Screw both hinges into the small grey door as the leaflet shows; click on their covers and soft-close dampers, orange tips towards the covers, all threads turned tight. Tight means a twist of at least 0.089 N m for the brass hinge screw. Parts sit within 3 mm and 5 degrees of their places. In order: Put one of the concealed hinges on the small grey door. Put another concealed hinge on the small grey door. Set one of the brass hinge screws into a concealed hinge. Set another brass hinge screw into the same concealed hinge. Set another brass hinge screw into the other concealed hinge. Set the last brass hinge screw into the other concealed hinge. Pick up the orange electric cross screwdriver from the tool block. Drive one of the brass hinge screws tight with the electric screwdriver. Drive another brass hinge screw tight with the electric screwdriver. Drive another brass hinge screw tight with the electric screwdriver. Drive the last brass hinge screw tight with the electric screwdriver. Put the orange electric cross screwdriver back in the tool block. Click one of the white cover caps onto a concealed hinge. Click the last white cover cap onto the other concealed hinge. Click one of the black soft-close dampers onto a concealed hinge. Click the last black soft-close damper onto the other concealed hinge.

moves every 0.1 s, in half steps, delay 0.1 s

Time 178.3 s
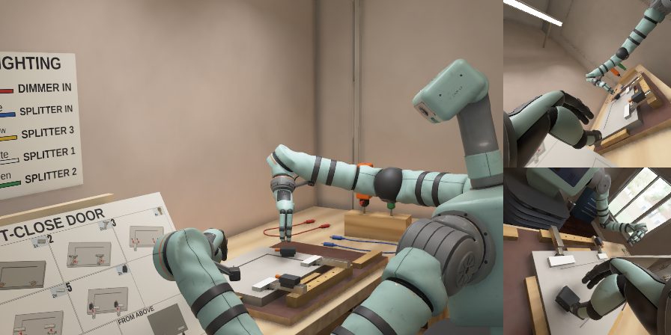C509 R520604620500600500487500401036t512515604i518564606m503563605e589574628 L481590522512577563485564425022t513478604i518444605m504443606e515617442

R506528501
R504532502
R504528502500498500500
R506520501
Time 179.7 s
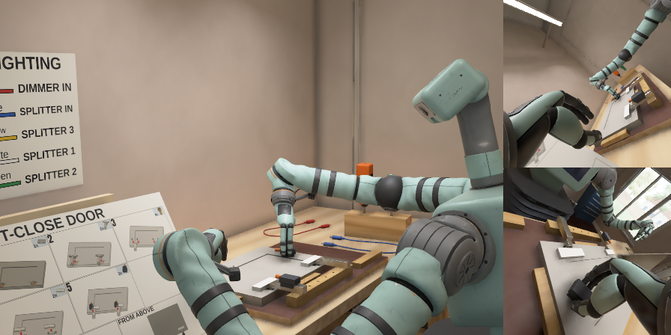C509 R520613621500600500488500401027t513519604i518558605m503559605e590579628 L481591521512577563485564425022t513478604i518444605m504443606e515617442

Rt500504500i500495500m500495500
Rt500501500i499500500m501500500
Rt501511497i500494498m500497499
Rt502522492i499487495m500494497
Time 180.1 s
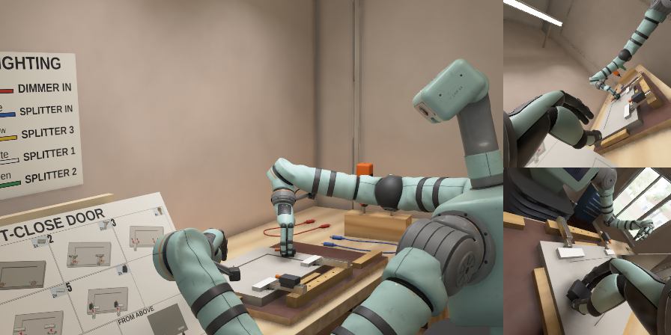C509 R520613620500600500488500401023t513520605i517556605m504556605e590579628 L481591521512577563485564425022t513478604i518444605m504443606e515617442

Rt503529488i499482493m500490496
Rt503527489
Rt503527489i500481493m501490496
hold
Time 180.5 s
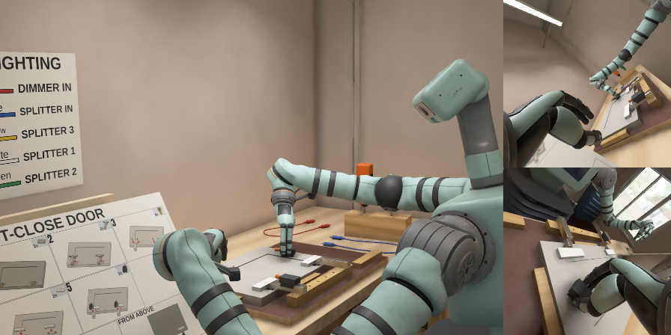C509 R520613621500600500488500401019t513524604i517555605m503555605e590579628 L481591521512577563485564425022t513478604i518444605m504443606e515617442

hold
hold
R504480499
R506462498500502500500
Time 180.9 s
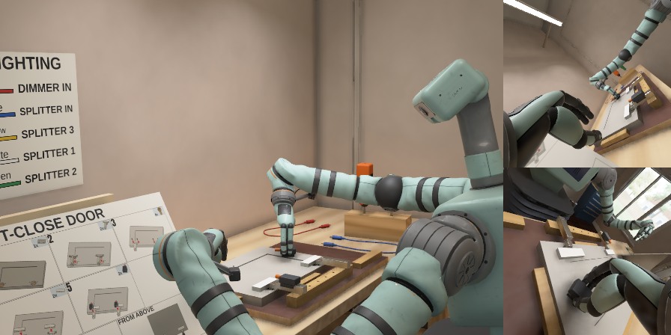C509 R520611621500600500488500401019t513523604i518555605m504555605e590578628 L481591522512577563485564425022t513478604i518444605m504443606e515617442

R514450488500508500500
R527446476500514500500
R548462457500524500500
R567484439498534501500
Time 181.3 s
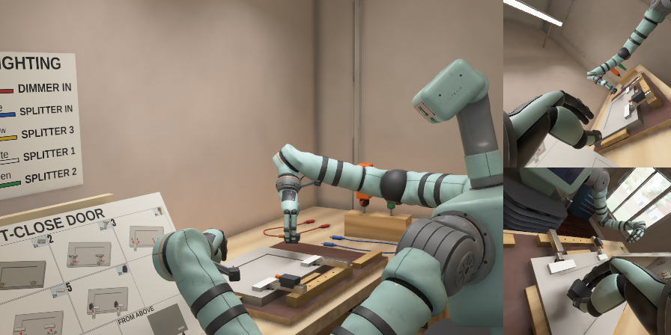C509 R524602617500600501480501402019t513523604i518555605m504555605e594576632 L481591521512577563485564425022t513478604i518444605m504443606e515617442

R571494433498536501500
R567496436497534500500
R559500444497532500500
R552500452497528500500
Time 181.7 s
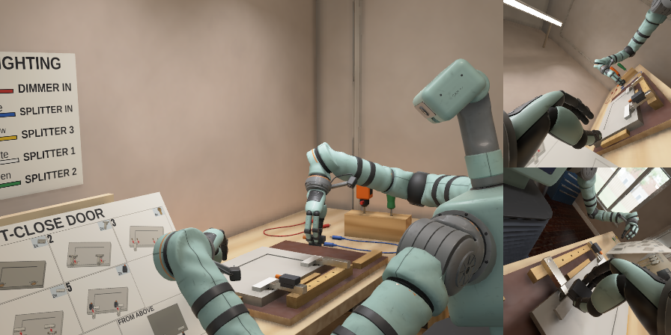C509 R538601603499600501455501411019t513523604i518555605m504555605e611579641 L481590522512577563485564425022t513478604i518444605m504443606e515617442

R542504459496522498500
R533510470497516500500
R520516483
R510518493499504498500
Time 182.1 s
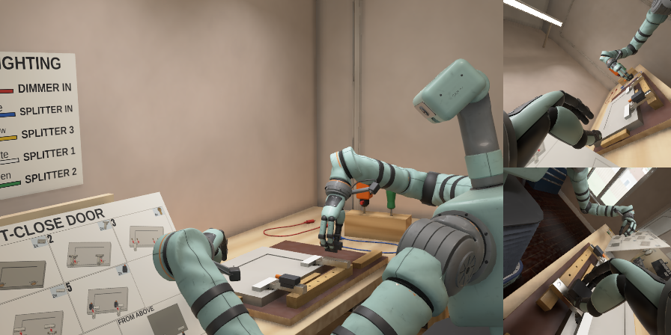C509 R546603595499600501442500419019t513523604i518555605m504555605e620580644 L481590521512577563485564425022t513478604i518444605m504443606e515617442

R505510497499502498500
hold
hold
hold
R501500502498502504500
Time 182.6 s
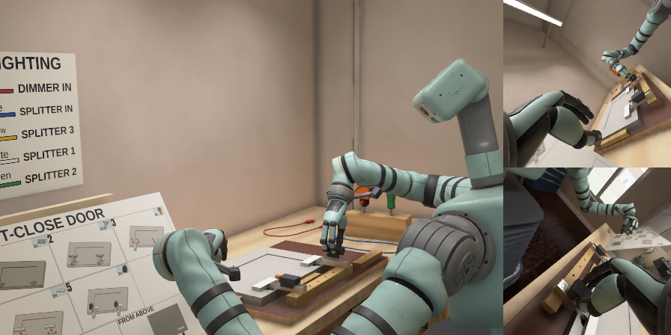C509 R546605594500600500441500419019t513523604i518555605m504555605e621582644 L481590522512577563485564425022t513478604i518444605m504443606e515616442

R501502502497504507500
R504504502
R503504500500502503500
R502506499
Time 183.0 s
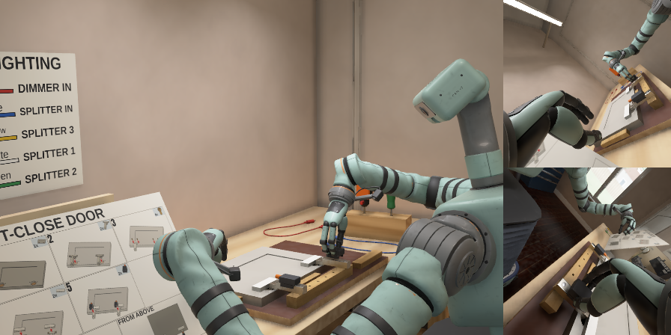C509 R546606594497600499440498420019t513523604i518555605m504555605e623583644 L481590522512577563485564425022t513478604i518444605m504443606e515617442

R502506499
R503506500
R503508500
R503508500
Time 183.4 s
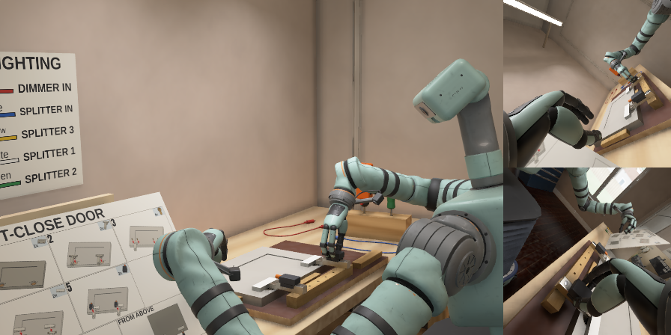C509 R546608594497600499439497421019t513523604i518555605m504555605e624585644 L481591522512577563485564425022t513478604i518444605m504443606e515616442

R503506500
R503508500
R503512500
R503514500
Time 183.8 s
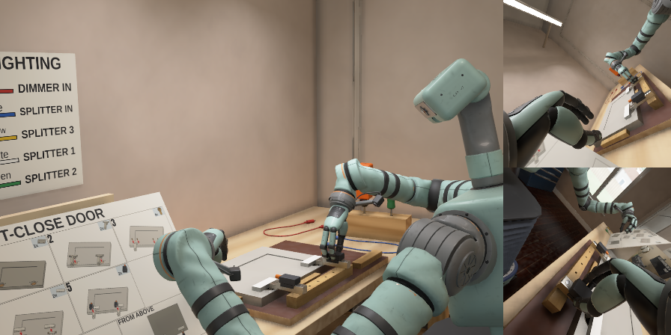C509 R546609594496600499439497421019t513523604i518555605m504555605e624585644 L481590521512577563485564425022t513478604i518444605m504443606e515616442

R503516500
hold
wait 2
R501508502t501515496i499491498m500495499
R501504502t500501500i500499500m500499500
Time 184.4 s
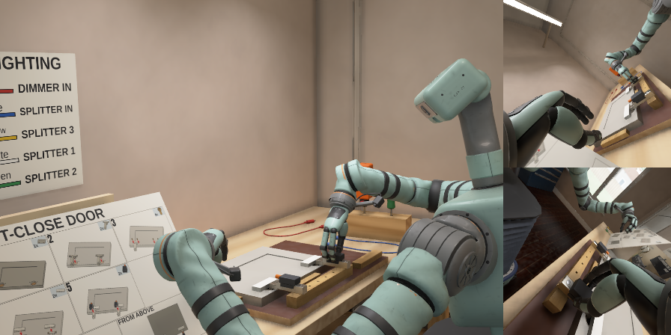C509 R546610594496600499439497421019t512523604i518555605m504555605e624586644 L481591521512577563485564425022t513478604i518444605m504443606e515617442

R503504500t500499500i500501500m500501500
Rt500499500i500501500m500502500
Rt500499500i500502500m500502500
Rt500498500i500502500m500503500
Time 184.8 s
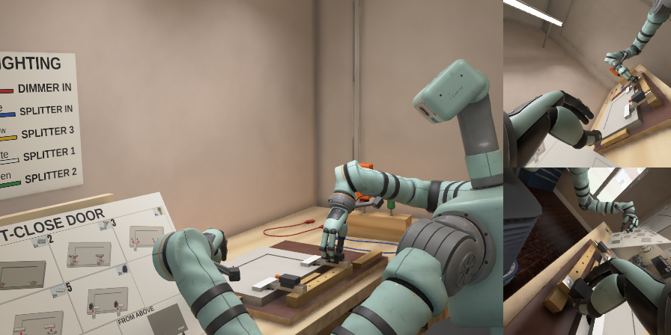C509 R546611594497600499439497421024t512521604i518557605m504558605e624586644 L481591522512577563485564425022t513478604i518444605m504443606e515617442

R503496500t500493500i500507500m500506500
R503496500
Rt500496500i500504500
hold
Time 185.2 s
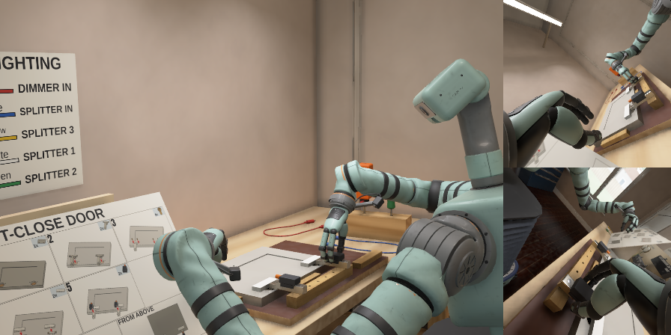C509 R546610594497600499439497421035t512515604i518563605m504563605e624586644 L481590521512577563485564425022t513478604i518444605m504443606e515616442

R503494500
R503480500
R503462500
R510442503500504500500
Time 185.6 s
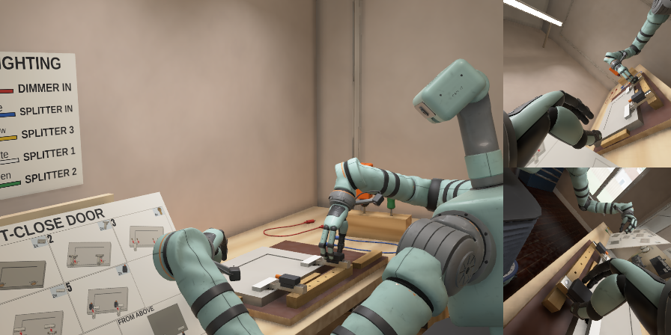C509 R546608595497600499439497421036t512515604i518563605m504564605e624585644 L481590522512577563485564425022t513478604i518444605m504443606e515616442

R520428508502512499500
R541428517500524497500
R561438528499536498500
R568452531499540498500
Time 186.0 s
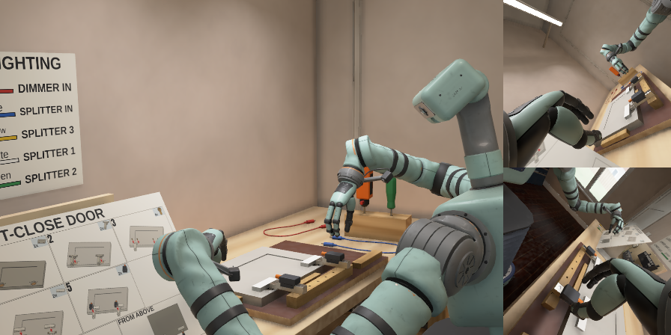C509 R552593597497600500429498430036t512515604i518563605m504564605e628574646 L481591521512577563485564425022t513478604i518444605m504443606e515616442

R565464530499538496500e580462500
R554474525499534496500
R544480521500528497500
R533482516500520497500
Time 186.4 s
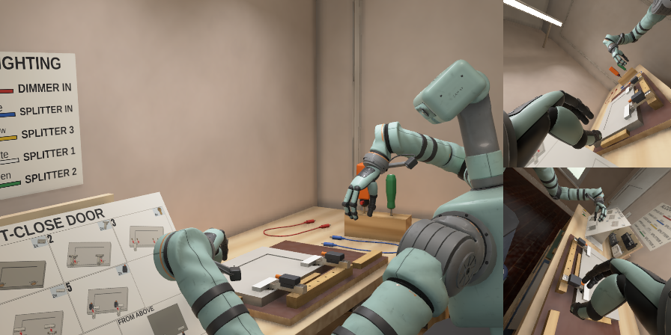C509 R566586604499600500411499454036t512515604i518563605m504564605e650563645 L481590522512577563485564425022t513478604i518444605m504443606e515617442

R524486510499514498500
R513492505
hold
hold
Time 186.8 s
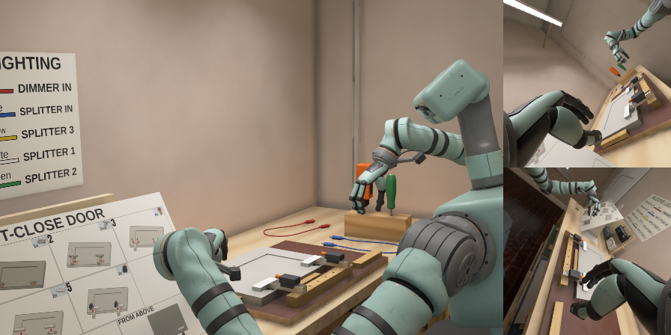C509 R569584606500600500409500459036t512515604i518563605m504564605e655560644 L481590522512577563485564425022t513478604i518444605m504443606e515617442

hold
hold
hold
hold
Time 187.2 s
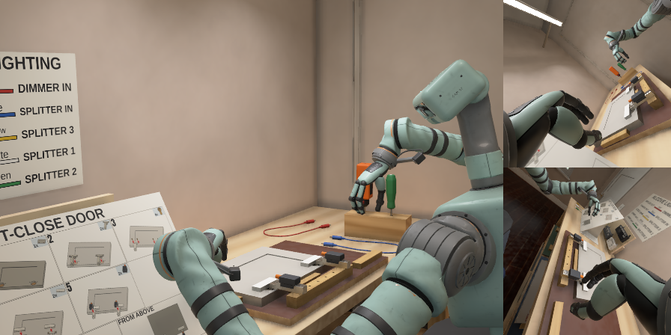C509 R569584606500600500409500459036t512515604i518563605m504564605e655560644 L481590522512577563485564425022t513478604i518444605m504443606e515617442

hold
hold
hold
hold
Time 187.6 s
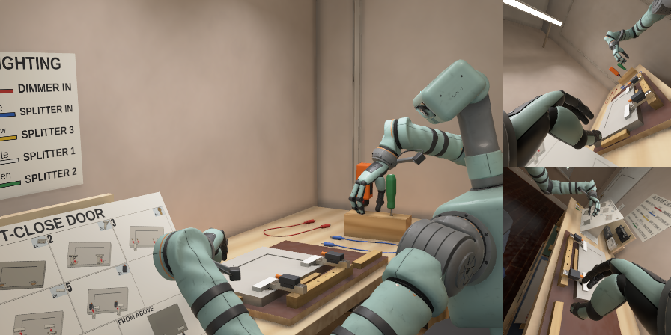C509 R569584606500600500409500459036t512515604i518563605m504564605e655560644 L481590522512577563485564425022t513478604i518444605m504443606e515617442

done
